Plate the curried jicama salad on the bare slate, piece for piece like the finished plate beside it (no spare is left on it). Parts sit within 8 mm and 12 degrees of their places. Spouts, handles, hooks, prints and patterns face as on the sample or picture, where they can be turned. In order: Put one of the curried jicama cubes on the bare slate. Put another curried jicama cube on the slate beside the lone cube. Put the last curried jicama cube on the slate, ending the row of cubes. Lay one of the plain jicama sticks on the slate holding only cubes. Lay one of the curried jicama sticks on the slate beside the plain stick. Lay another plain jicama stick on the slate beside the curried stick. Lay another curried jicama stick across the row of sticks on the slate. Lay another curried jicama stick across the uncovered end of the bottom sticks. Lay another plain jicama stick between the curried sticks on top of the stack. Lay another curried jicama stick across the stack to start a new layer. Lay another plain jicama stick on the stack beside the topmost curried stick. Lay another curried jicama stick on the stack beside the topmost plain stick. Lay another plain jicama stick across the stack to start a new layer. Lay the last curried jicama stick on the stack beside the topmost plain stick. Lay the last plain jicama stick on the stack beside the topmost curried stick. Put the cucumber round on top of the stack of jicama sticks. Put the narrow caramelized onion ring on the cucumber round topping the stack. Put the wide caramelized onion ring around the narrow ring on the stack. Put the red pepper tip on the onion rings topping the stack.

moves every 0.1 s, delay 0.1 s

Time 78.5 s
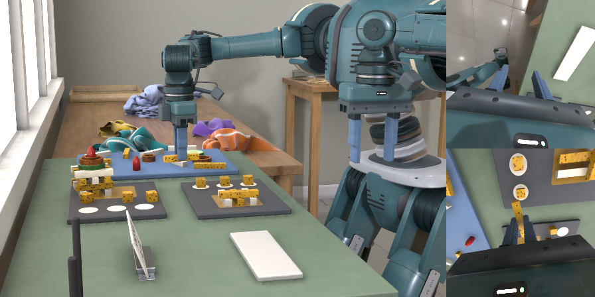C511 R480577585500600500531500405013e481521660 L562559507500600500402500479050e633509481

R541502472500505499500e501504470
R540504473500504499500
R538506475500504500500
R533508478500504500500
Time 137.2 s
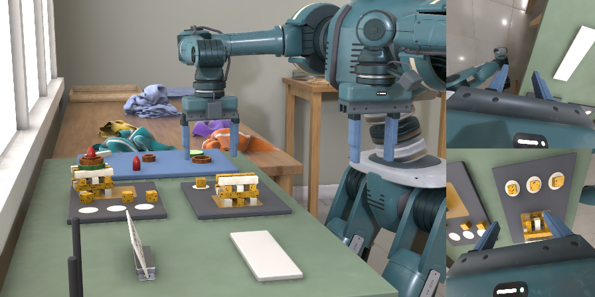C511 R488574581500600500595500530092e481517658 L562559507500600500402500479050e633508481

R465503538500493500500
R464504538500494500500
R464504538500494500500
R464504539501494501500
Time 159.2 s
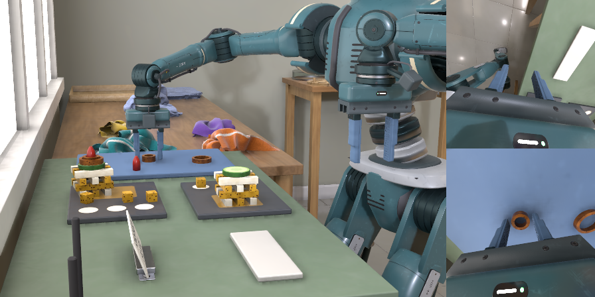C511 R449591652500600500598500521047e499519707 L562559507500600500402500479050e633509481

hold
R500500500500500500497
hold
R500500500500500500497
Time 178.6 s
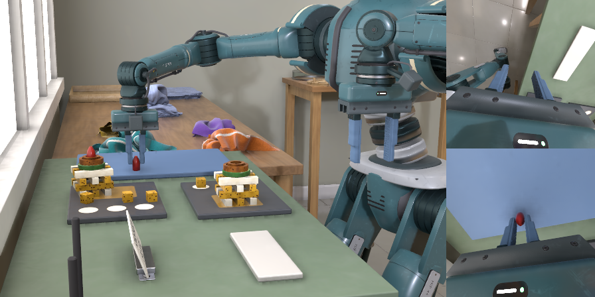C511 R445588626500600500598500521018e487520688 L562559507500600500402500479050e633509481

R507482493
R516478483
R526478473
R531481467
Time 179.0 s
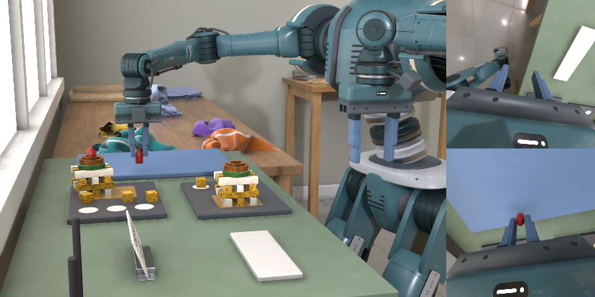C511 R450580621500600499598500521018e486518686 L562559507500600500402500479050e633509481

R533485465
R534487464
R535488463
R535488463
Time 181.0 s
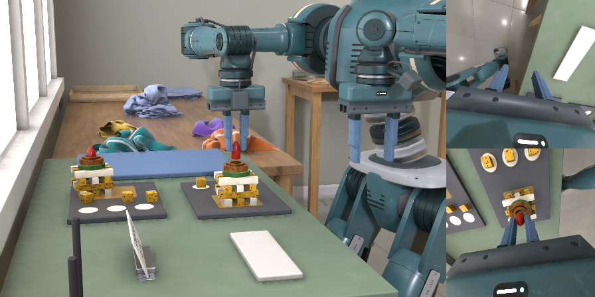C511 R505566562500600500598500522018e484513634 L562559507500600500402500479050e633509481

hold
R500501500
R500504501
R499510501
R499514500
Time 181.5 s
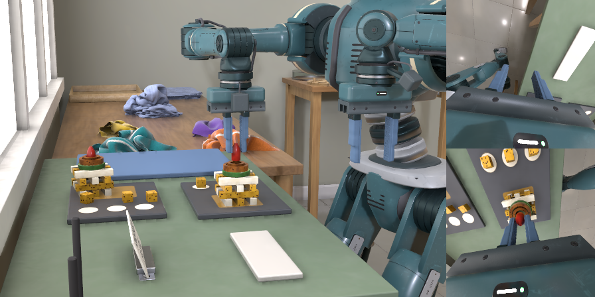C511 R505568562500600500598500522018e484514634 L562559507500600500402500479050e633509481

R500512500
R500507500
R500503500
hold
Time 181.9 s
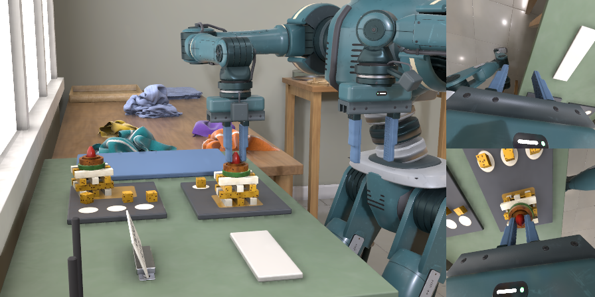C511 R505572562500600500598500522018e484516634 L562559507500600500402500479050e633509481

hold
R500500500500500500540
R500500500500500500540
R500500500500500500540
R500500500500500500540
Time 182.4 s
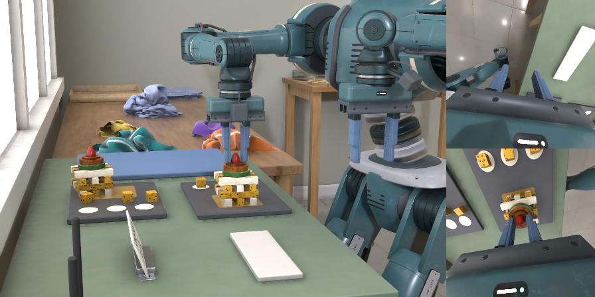C511 R505572562500600500598500522033e484516634 L562559507500600500402500479050e633509481

R500500500500500500540
R500500500500500500540
R500500500500500500534
hold
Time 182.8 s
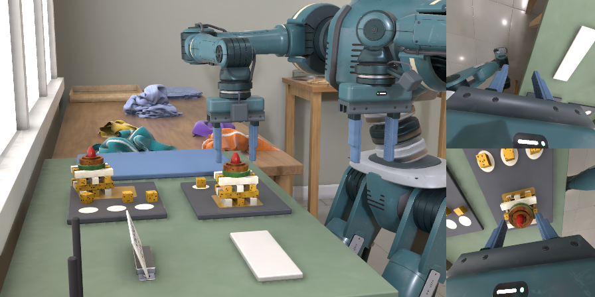C511 R505572562500600500598500522069e484516634 L562559507500600500402500479050e633509481

hold
hold
R500498500
R500489500
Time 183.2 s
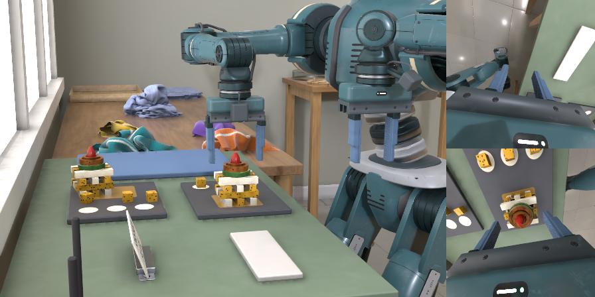C511 R505572562500600500598500522090e484516634 L562559507500600500402500479050e633509481

R501479502
R504474512
R508474524
R511480534
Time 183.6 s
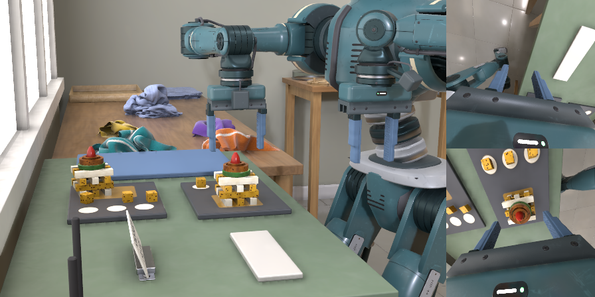C511 R506563565500600500598500522090e483511639 L562559506500600500402500479050e633509481

R513486538
R514491540
R514493541
R514497541
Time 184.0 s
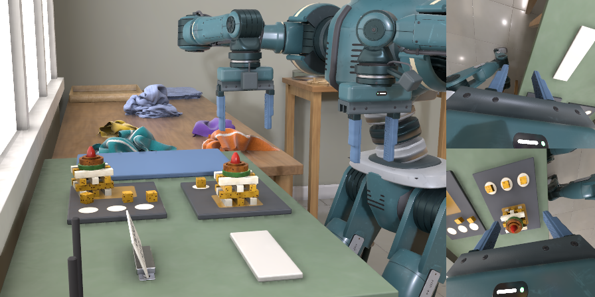C511 R512557581500600499598500522090e481509652 L562559507500600500402500479050e633509481

R513501537
R509507526
R505510514
R502508506
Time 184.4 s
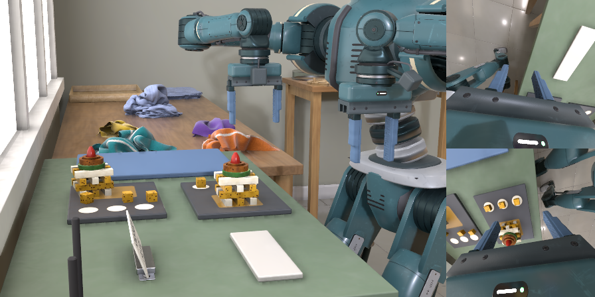C511 R516558595500600499598500521090e481510662 L562559507500600500402500479050e633509481

hold
hold
hold
hold
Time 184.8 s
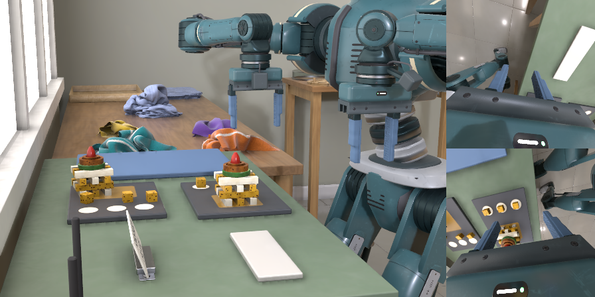C511 R517560596500600500598500521090e481510662 L562559507500600500402500479050e633509481

hold
hold
hold
hold
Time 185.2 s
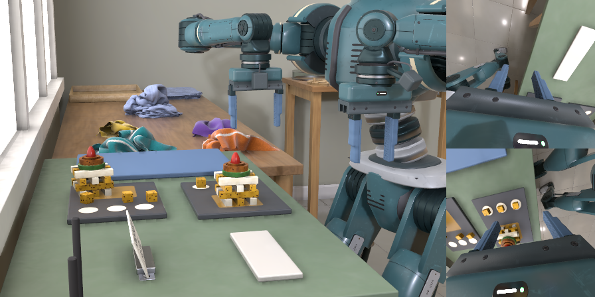C511 R517560596500600500598500522090e481510662 L562559507500600500402500479050e633509481

hold
hold
hold
hold
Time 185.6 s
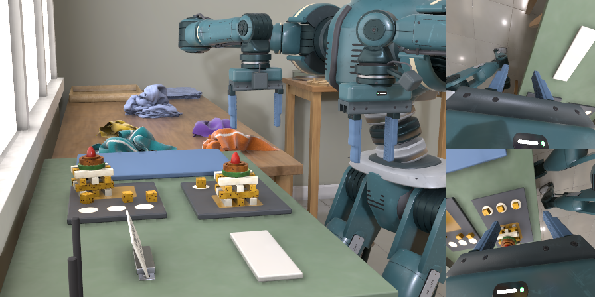C511 R517560596500600500598500522090e481510662 L562559507500600500402500479050e633509481

done
